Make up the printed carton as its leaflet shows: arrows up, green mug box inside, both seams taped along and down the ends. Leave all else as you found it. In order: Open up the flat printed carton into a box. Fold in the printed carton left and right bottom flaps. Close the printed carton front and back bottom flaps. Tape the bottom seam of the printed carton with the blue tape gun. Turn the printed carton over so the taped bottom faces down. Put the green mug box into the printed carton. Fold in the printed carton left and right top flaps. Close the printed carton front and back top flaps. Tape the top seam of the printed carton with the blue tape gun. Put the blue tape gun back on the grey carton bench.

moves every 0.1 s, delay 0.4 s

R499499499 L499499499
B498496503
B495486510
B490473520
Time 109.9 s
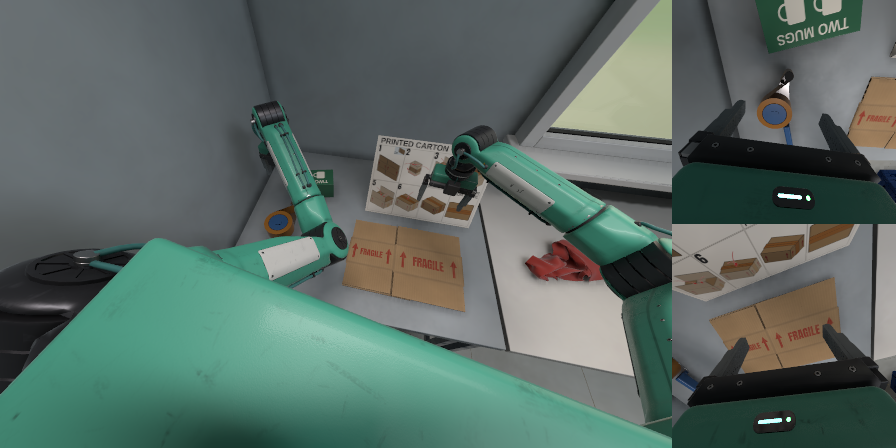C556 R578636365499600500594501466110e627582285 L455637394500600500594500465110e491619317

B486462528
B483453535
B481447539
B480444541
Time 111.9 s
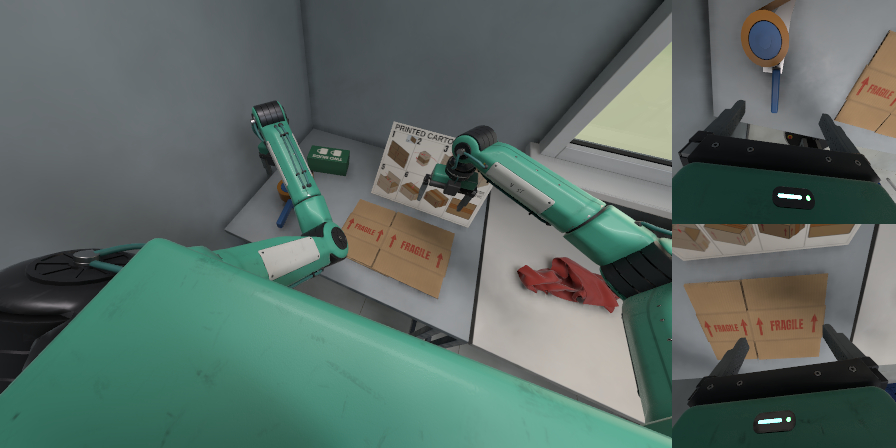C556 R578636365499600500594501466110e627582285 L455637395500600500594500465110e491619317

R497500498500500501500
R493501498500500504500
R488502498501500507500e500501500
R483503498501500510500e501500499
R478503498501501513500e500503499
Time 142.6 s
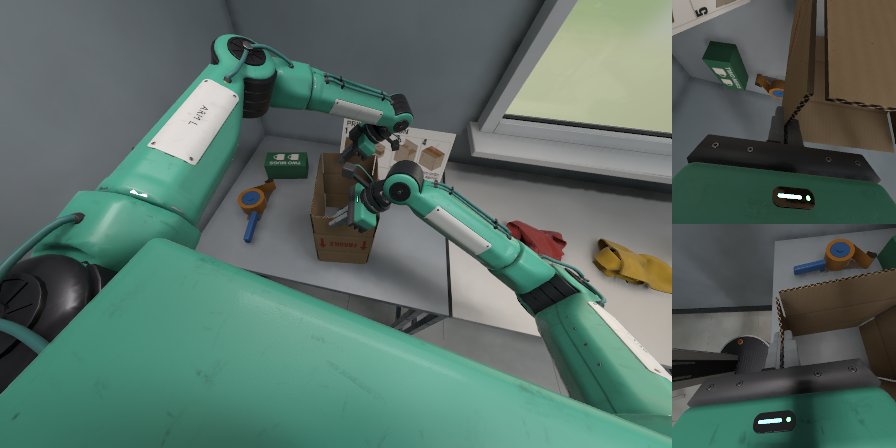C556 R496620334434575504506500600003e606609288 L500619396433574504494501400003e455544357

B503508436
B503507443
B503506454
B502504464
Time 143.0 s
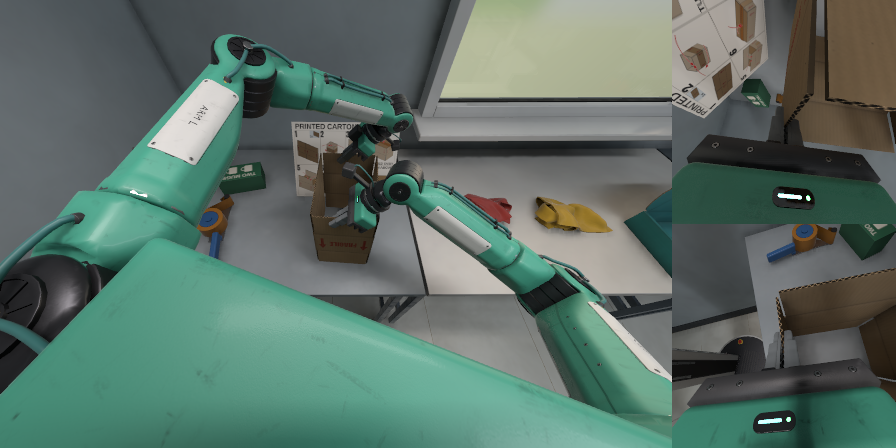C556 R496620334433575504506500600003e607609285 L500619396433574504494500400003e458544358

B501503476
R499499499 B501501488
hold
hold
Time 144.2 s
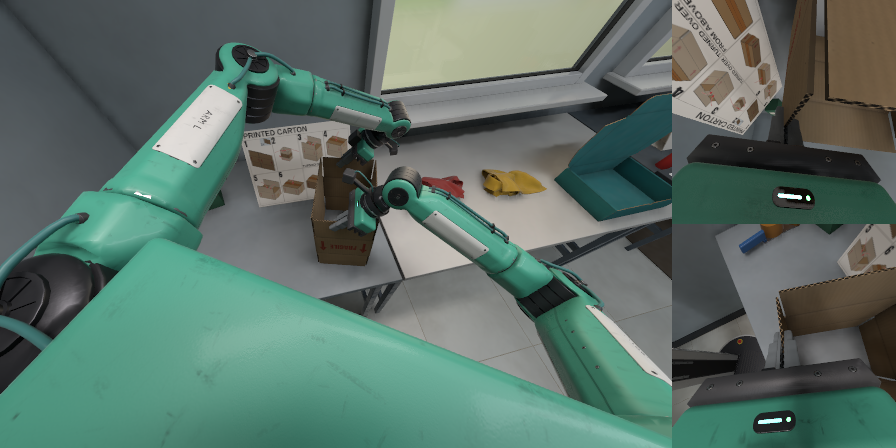C556 R496625334433574503506501600003e607611283 L500624396433574504494500400003e459546358

R499502498500500500540 L500501499499500499540
R499502498499500500540 L500501499499500499540
R500502498499500500537 L499499499500500499531
R500499499
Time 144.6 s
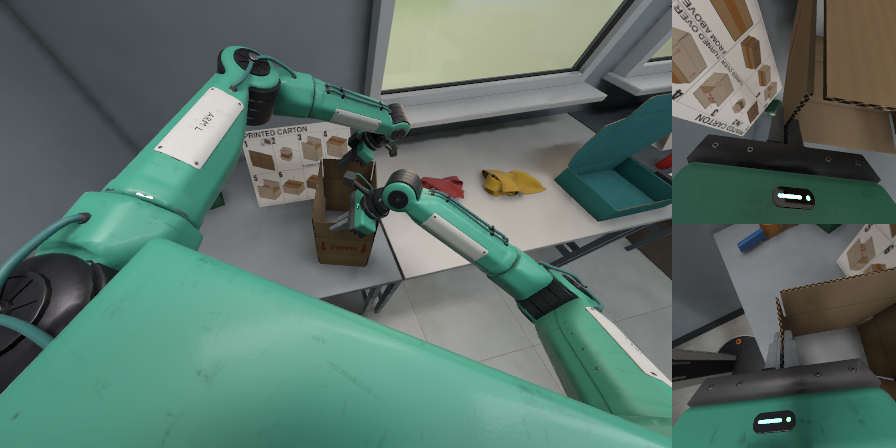C556 R496626334433574504506499600003e607611283 L500625396433574505494501400003e459548359

R500499499501500499500 L500498498499500499500
R502499500502501493500 L503499497496499494500
R504500500503503485500 L505499497493498489500
R505500501505504478500 L507499496489497484500
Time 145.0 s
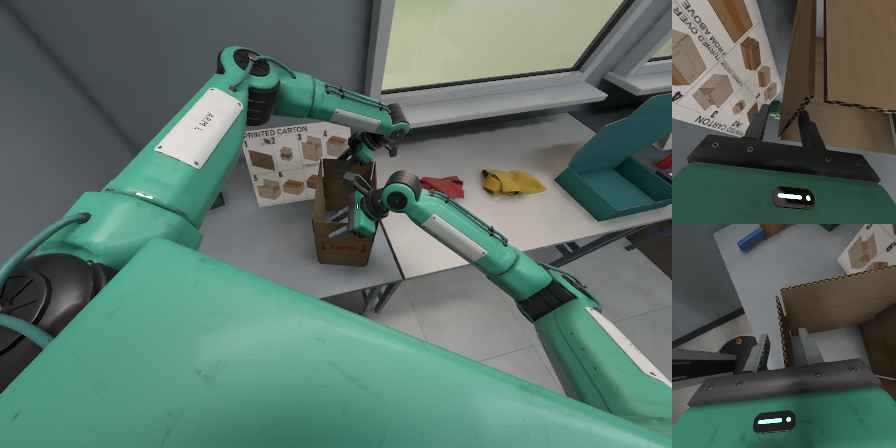C556 R496626334434575504506500600043e607612282 L500625396433574504494500400044e459548358

R506499501507504473500 L509498495487496480500
R507499501507504470500 L510497494486496479500
R508498501507505470500 L510497494486497479500e482508502
R509497501507505470500 L509498495489497483500e488506501
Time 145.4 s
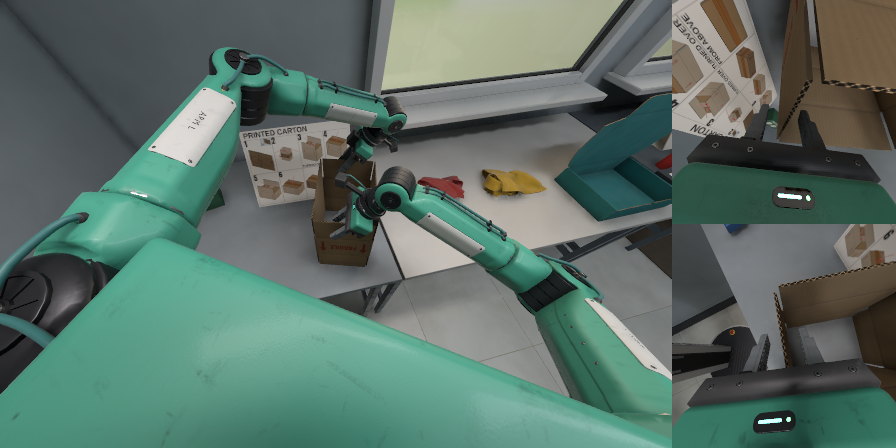C556 R497627334442581508508496600043e606608286 L501625396440580499495495400044e455548359

R509496500506504471500e469462529 L507497497492498488500
R508496500505504477500e475458525 L504498497496499494500
R506496500504503483500e481463518
R504497499502501491500e489480509 L501499498500500500500
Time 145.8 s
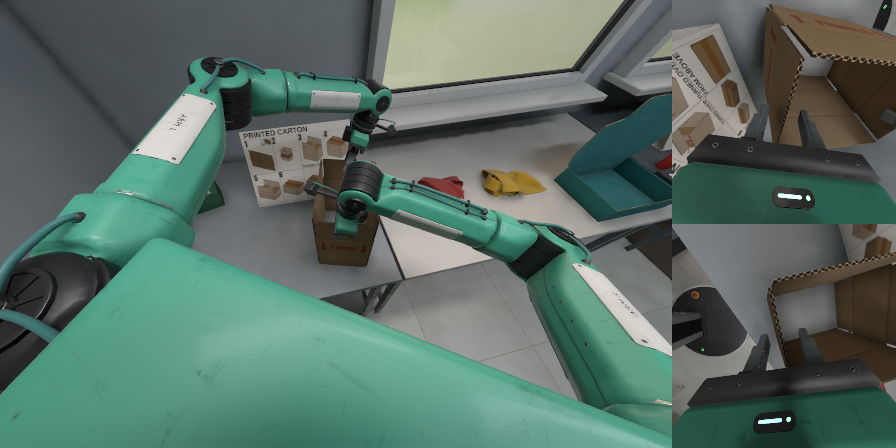C556 R501627335483596520510481598043e598594299 L506625394468592478495476403044e446551360

R502498498e498494502
hold
R501499498500500500500
L500499498
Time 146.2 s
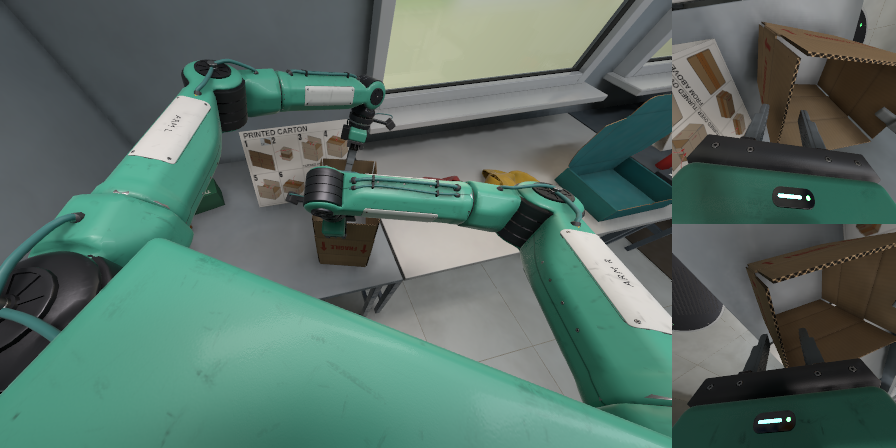C556 R504625336520593529506469595043e586577310 L508625393479593471494469405044e443552360

hold
R501500499
hold
R501500498
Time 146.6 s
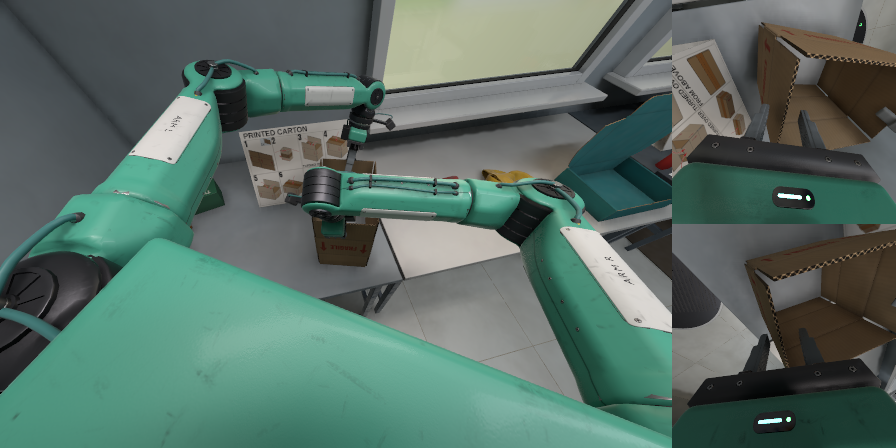C556 R504625336521593529506469595043e585576311 L508625393479593471494469405044e443552360

hold
hold
hold
R502497507504499500500e503488502 L499497492496499500500
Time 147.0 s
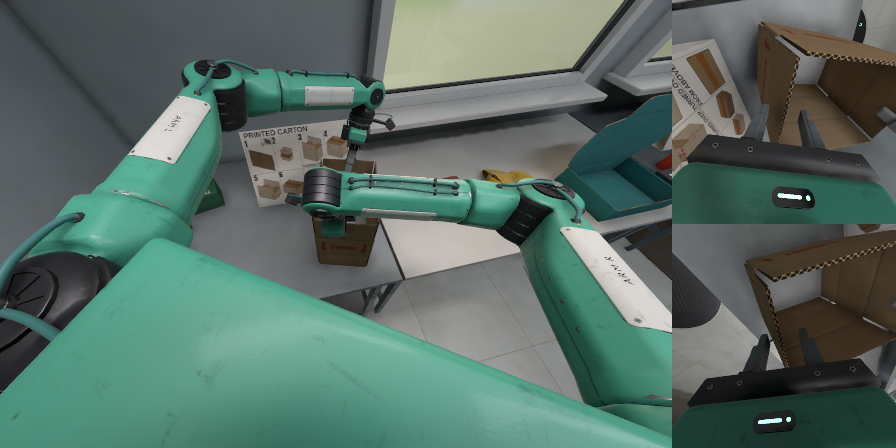C556 R504625336521593529506469595043e585576311 L508625393479593471494469405044e443552360

R503495515508499500500e505476504 L498496485492499500500
R503497520511499499500e504481503 L498499479489499500500
R503502522513499499500e501493501 L499503476487499501500
R502510522513500499500e500501500 L500510475487500501500
R503517520512500500500e499506499 L500518477488501501500
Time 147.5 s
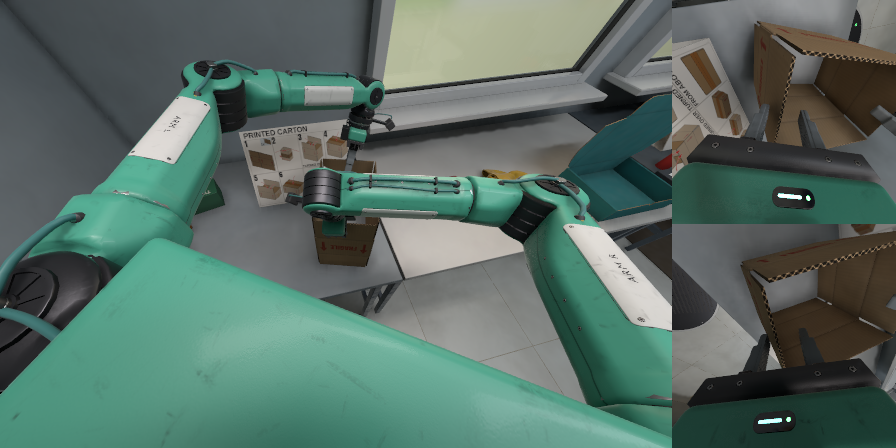C556 R505625339521592533505465594043e586574311 L507624391479592467495465406044e443553360

R502522514508500500500 L500523482492500501500
R502524509 L500524488
R501527504497500500500 L500527494503500500500
R501530500491500500500 L499529498508500500500
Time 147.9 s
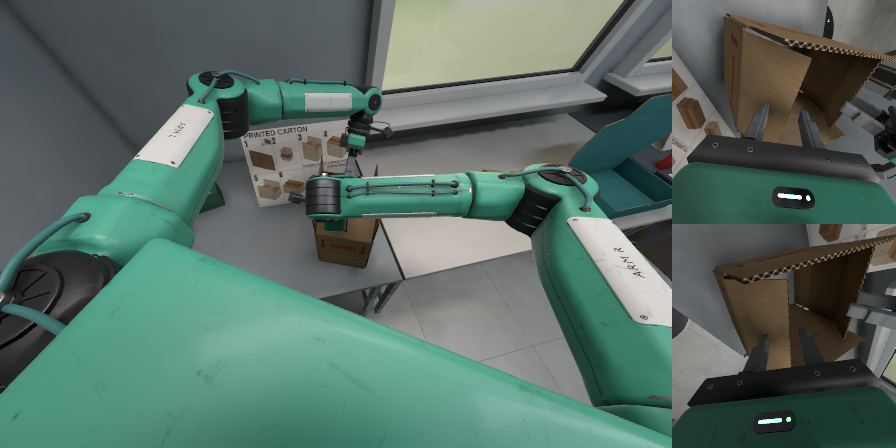C556 R505628348522584549504449586043e586569312 L507627383479585451496449414044e442557360

R502529496485500501500 L498528503514500499500
R501525492481500502500 L499525506519500499500
R500522489480500501500 L500521508521500499500e494495501
R500520486480500501500 L500518510520500499500
